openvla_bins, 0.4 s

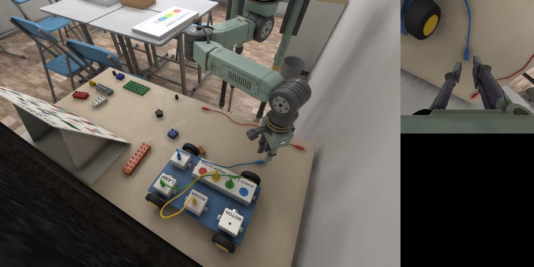R 224 65 621, 7 60 80, -19 -77 60, 24. Camera 1357, 0 -61 -79

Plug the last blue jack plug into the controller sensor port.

121 139 140 128 131 132 51
